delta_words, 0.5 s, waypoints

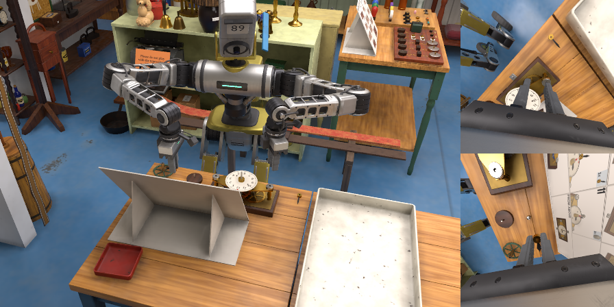R -194 913 1160, 0 100 0, -25 0 -97, 15. L 139 894 1153, -1 100 0, 27 0 -96, 28. Base. Camera 1049, 0 59 80, 100 0 0

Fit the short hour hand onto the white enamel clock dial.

R right 121 up 35 near 7 tipaway 0 close 15 L right 96 down 75 away 7 ccw 43
